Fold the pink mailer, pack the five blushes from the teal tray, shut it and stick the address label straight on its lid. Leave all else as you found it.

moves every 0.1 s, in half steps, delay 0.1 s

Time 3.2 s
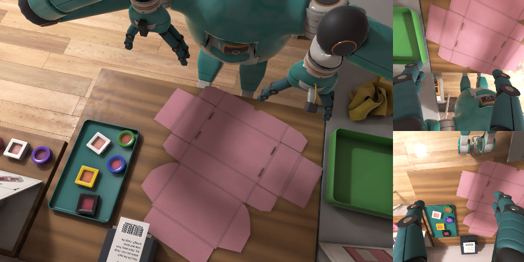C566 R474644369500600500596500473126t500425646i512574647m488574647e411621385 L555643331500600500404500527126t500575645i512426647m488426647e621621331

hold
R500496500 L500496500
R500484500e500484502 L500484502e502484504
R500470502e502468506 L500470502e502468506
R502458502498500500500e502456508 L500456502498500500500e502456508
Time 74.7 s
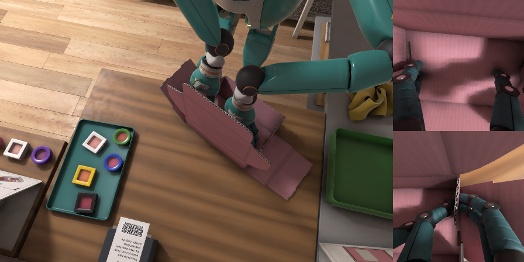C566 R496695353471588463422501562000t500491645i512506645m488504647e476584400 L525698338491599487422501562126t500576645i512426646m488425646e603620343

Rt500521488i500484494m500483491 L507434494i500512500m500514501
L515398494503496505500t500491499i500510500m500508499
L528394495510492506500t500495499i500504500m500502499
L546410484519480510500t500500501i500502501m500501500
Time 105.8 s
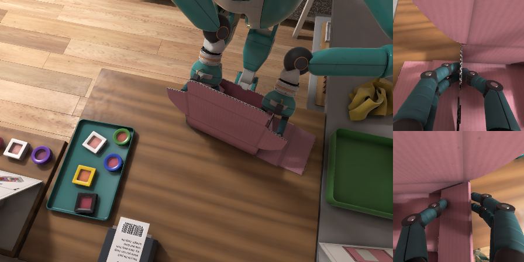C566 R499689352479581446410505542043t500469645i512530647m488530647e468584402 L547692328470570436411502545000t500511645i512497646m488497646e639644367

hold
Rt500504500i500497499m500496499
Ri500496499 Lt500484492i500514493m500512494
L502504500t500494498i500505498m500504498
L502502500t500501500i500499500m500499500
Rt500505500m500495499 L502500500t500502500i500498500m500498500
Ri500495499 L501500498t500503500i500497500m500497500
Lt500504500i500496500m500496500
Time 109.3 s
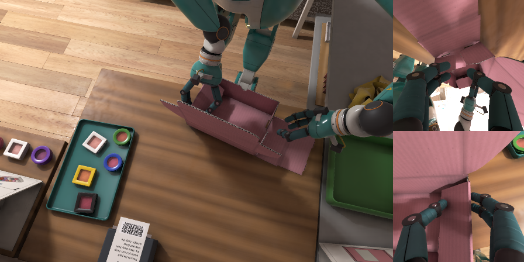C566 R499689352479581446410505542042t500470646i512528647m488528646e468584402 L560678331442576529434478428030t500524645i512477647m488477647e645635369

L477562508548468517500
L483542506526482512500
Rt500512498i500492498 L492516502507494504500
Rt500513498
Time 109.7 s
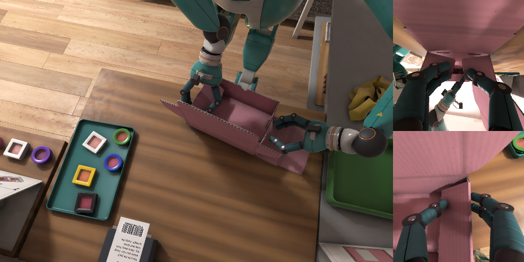C566 R499689352479581446410504542041t500470646i512528647m488528646e468584402 L556689333427557537455500411030t500524645i512477647m488477647e642647372

hold
Lm500499500
Lt500512503i500488503m500488503
Lt500540502i500464502m500463502
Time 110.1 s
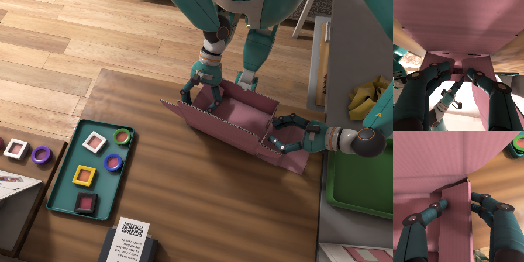C566 R499689352479581446410504542041t500470646i512528647m488528646e468584402 L555689333427557536455500410031t500525645i512477647m488477647e642647372

Lt500561491i500441493m500441493
Rt500513497 Lt500558481i500438482m500438482
Rt500514497i500491498 Lt500539479i500456480m500456480
Lt500520486i500476485m500476485
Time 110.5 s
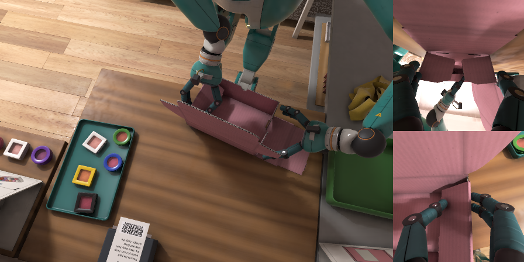C566 R499689352479581446409504542041t500470646i512528647m488528646e468584402 L555689333427557536455500411126t500588636i512413640m488413640e642647372

Lt500509493
Rm500490498
Lt500503497m500499499
Rm500490499
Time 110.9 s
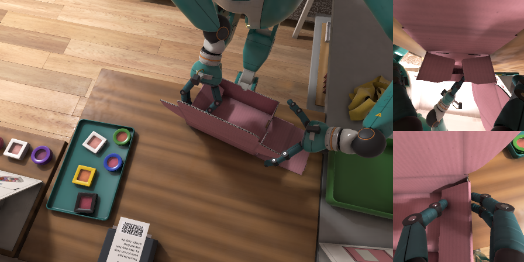C566 R499689352479581446410504542041t500470646i512528647m488528646e468584402 L555689333427557536455500411126t500602626i512398629m488398629e642647372

L491508504502502501500
L478518510505504503500
Rt500515497 L472520511505504503500
Rm500490498 L474516511
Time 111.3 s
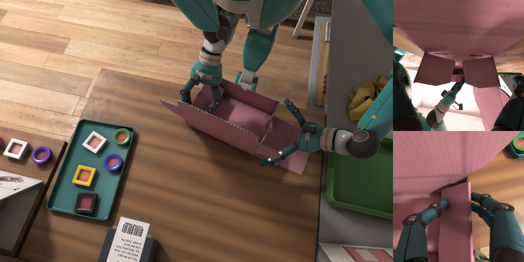C566 R499689352479581446410504542041t500470646i512528647m488528647e468584402 L552691334427556539454501411126t500602626i512398629m488397629e641649371

L473510509502502501500
L475506508
L485504506
Ri500490498
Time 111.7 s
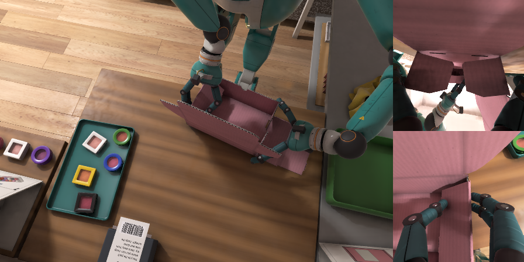C566 R499689352479581446410504542041t500470646i512528647m488528647e468584401 L547693336427554541452502412126t500602626i512398629m488397629e638652370

Rm500489497
Rt500515496 Lm500501500
Lt500496503i500504502
R496510501 Lt500488510i500513508
R496506501 L500500498t500488510
R496504501 Lt500488510i500512507m500499499
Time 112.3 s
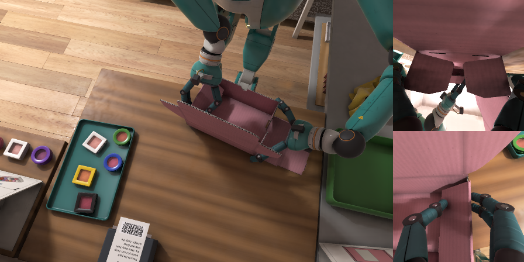C566 R499689352479581446410504542041t500471646i512528647m488528647e468584402 L547693337427554541452502412126t500598629i512403632m488399629e638652370

R496500501 Lt500499501i500506504m500501501
Lt500495503i500501501m500506505
Lt500487507i500507504m500513509
Lt500479509i500513506m500517511
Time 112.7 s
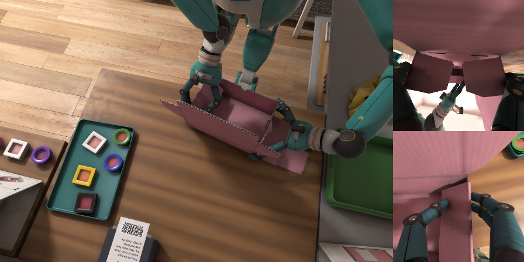C566 R499689352478582447410504543040t500472645i512528647m488528647e468583402 L547692336426554540453501412126t500592635i512410637m488399630e638652370

Li500514506
R502502501i500489498 Lt500481508i500517507m500518510
Rt500512497 Lt500486506i500516506m500517509
hold
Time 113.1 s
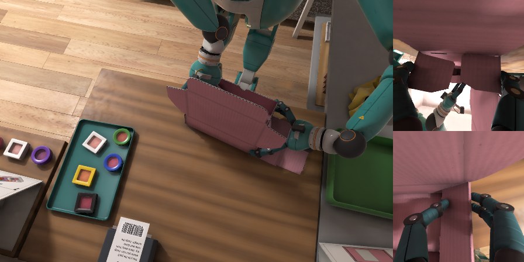C566 R498689352478582447410504543039t500473645i512529647m488529647e468583402 L547692336427554541452501412126t500581640i512415639m488405634e638652370

Rt500511497i500489497m500488497 Lt500485506i500516506m500516508
hold
Rt500510498
R502500501499498494500
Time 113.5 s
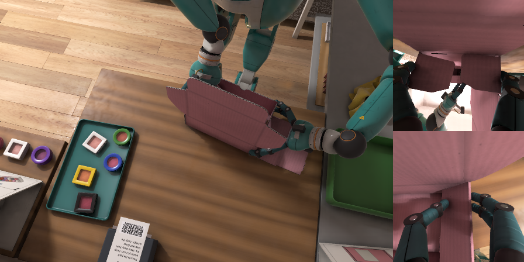C566 R498689352478582447410504543038t500473645i512529647m488529647e468583402 L548692336427554541452501412126t500582640i512416639m488407634e638652370

R500496502495498487500t500509498i500488497
R500494502492500484500
R500494502491500482500t500507498 Lt500486506i500516507
R500496502491500482500t500505498i500491497
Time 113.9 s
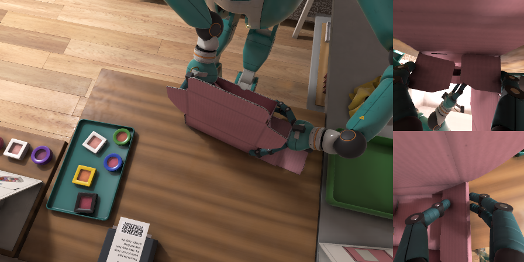C566 R498688353485581443411514543030t500478644i512525646m488526646e462584403 L548692336427555541452501412126t500578642i512418640m488413638e638652370

R502494501489500482500t500500499i500494498m500491497 Lt500487505i500520508m500512505
R504496501493500487500t500498500i500495498
Rt500497501i500497499m500492498 Lm500512505
Rt500497501i500498499m500493498
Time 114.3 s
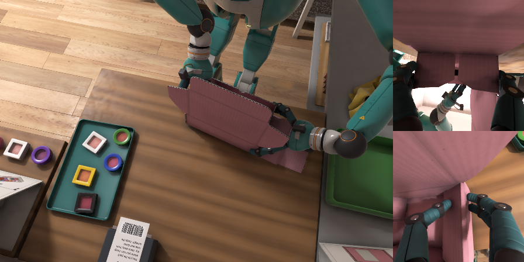C566 R497688353493579439413525542029t500477644i512522645m488525646e454586405 L548692336427555541452501412126t500578642i512419641m488415639e638652370

Rt500496501i500499500 Lt500488505
Rt500496501i500501500m500494499 Lt500489504i500518507m500511505
Rt500496501m500494499 Lt500490504i500517507
Ri500502501m500494499 Lt500491504m500510505
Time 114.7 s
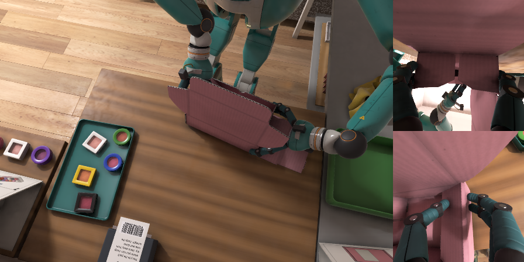C566 R497688353493579439413525542035t500473645i512524645m488526646e454586405 L548692336427555541452501412126t500578642i512419642m488415639e638652370

Ri500502501m500494499 Lt500492503i500516506
Ri500502501 Lt500493503i500514505m500509504
Ri500502500 Lt500494503i500512505m500508504
Ri500502500m500494498
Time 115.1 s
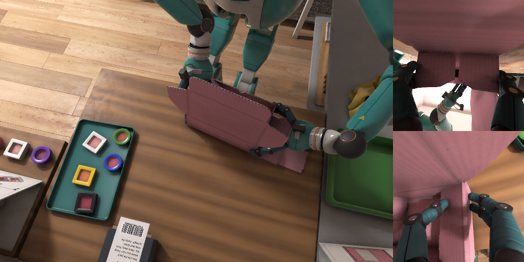C566 R498688353493579439413525542038t500471646i512526646m488527647e454586405 L548692336427555541452501412126t500579642i512420642m488416639e638652370

R506502499501498504500e519492495 Lt500494503i500511505m500507504
R508512498507496519500 Lt500495502i500510504m500506503
R510518498512496530500 Lt500496502i500509504
R510522498510504532500 Lt500497502i500506503m500504502
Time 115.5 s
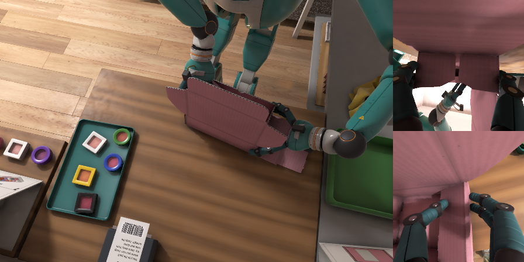C566 R498689353487580441410515541039t500471646i512528646m488528646e459585404 L547692336427555541452501412126t500580642i512419642m488416639e638651370

R508520498506510525500 Li500507503m500503501
R506512499m500494499 Lt500497502m500502501
R504504499501502504500 Lt500498501i500505502m500501500
L496502499500498500500i500504502m500501500
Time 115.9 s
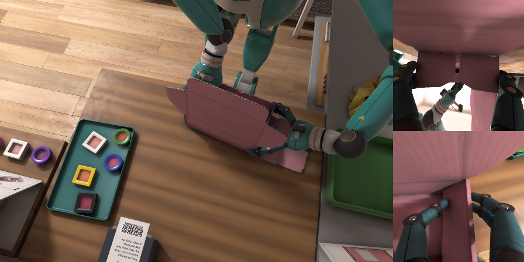C566 R498691353472579445411500545040t500471646i512528646m488528646e471586400 L547692336427554541452502412126t500581642i512419642m488415639e638652370

Rt500499500m500494500 Li500505502m500500501
Li500506503m500502501
Lt500496501i500508503m500504502
Rt500504499i500497500 Lt500497501
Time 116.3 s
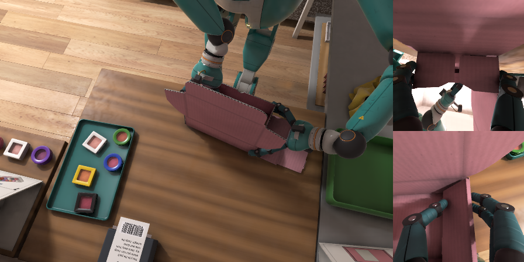C566 R498691353472579445411499545040t500470646i512528646m488527647e472586400 L547692336427555541452501412126t500582641i512418641m488414638e638652370

R500504500498502500500t500514496i500490498m500490497 Lt500495502i500509504m500506503
R495504503499504504500t500522493i500484496m500484495 Lt500492504i500512506m500509505
R491504506500504506500t500521492i500482494m500481494 Lt500490504i500515506m500511505
R491504506497504505500t500516494i500482494m500480494 Lt500490504m500511505
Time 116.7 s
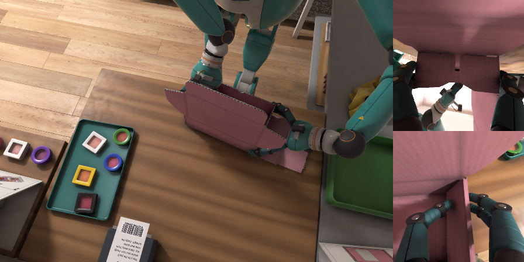C566 R497692353469578445412497547021t500484642i512522645m488522645e472587400 L547692336427555541452502412126t500581642i512419642m488415639e638652370

R493502506497504505500t500510497i500483495m500482495 Lt500493503i500513505
R495502505497502505500m500484496 Lt500494503i500511505m500509504
R500500502499502502500t500508498i500488496
R502500501t500510497i500489496m500488496 Lt500495502i500510504m500507503
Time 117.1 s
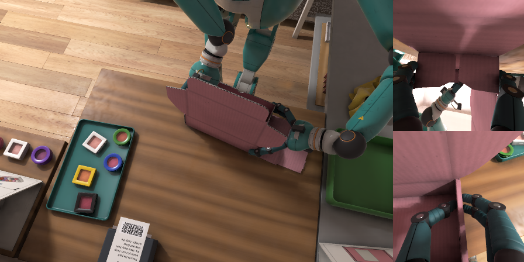C566 R494692354465575444413495549004t500490641i512512643m488511643e473587400 L547692336427555541452502413126t500580642i512419642m488416639e638652370

R504500501500500500500t500511496m500488495 Lt500496502i500506502m500504502
Rt500512496i500488496m500487495 Lt500497501i500505502m500502501
R502500500i500487495m500486495 Li500507503m500502501
Rt500512495m500485495
Rt500513494i500486494m500484494 Lt500497502i500509504m500505503
Lt500495503i500511505m500507504
R502502500
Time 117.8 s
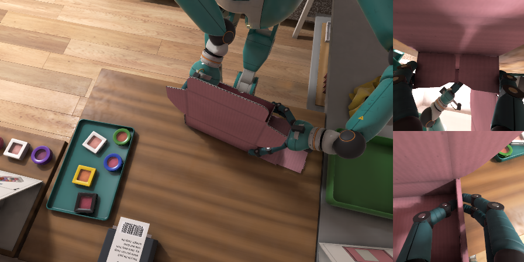C566 R495692354464575445413494549003t500491642i512511645m488511645e474587400 L547692336427555541452502412126t500580642i512419642m488415639e637652370

Lt500495502i500509504
Lt500497502i500505503m500503502
Lt500498501i500504502m500501501
Lt500499501i500503501m500501500
R502504500498506507500e524504496 Li500502501m500500499
R502508500495510514500 Lt500500499i500501500m500499499
R502510500496512516500t500512495i500486494m500484493
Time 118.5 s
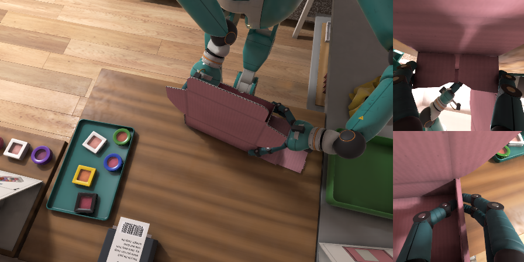C566 R495692354460573445414492551003t500491642i512511645m488511645e476588399 L547692336427555541452501412126t500581642i512417641m488413638e638652370

R502512500495514514500 Li500504502
R500516500496514516500 Lt500498501i500505502m500502501
R500520500496514516500 Lt500494503i500508504m500506503
R500526500497510511500 Lt500490505i500512505m500510505
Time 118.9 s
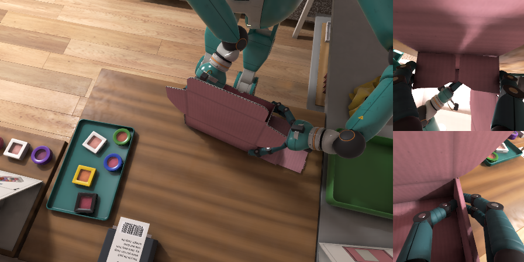C566 R495692354447566446421485559003t500491642i512511645m488512645e484592398 L547692336427555541452502412126t500581641i512418641m488413638e637652370

R499528502498508507500t500513494i500487495m500486495 Li500512505
R499526502499504502500 L498502499t500492504
Lt500494503i500509504m500507503
R497520503502500500500 Lt500495502i500508503m500506503
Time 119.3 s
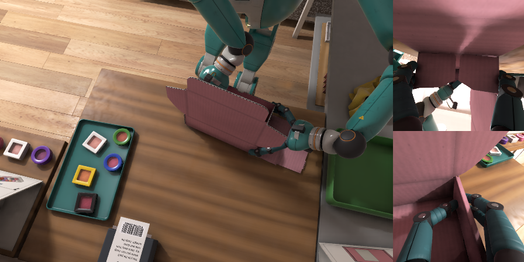C566 R495694354441561447424483563003t500493641i512512646m488513646e489596397 L547692336427554541452501412126t500580642i512419642m488416639e637652370

R497520503 Lt500496502i500506503
Lt500496502i500505503m500505503
Lt500497501i500505502
Rt500511496i500487495m500486495 Li500504502m500503502
R497522503t500509497i500489495m500488495 Lt500498501i500502501m500502501
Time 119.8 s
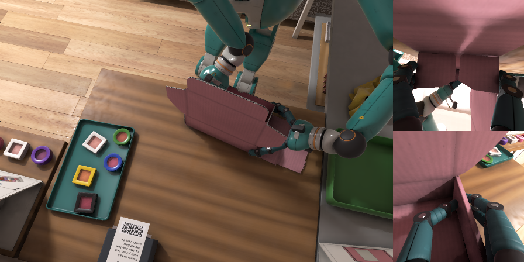C566 R495694354441560446425483563003t500493641i512512646m488513646e489596397 L547692336427554541452502412126t500581642i512419642m488415640e638652370

R497524503t500507498i500490496m500489496 Li500503501
R497526503t500506498i500491496m500490496
R496522501t500505499i500492497m500491497
Lm500504502
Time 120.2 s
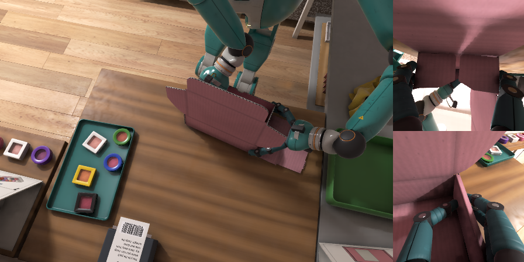C566 R495695354441561447424482563004t500492642i512513646m488513646e489597397 L547692336427554541452502412126t500581642i512418641m488415639e637652370

Rt500504499i500493497m500492497 Li500504502
Lt500497501m500505502
Rt500504499i500494498 Lt500496502m500505503
Rm500493498 Li500505503m500506503
Lt500495503i500506503m500508504
Rt500504499
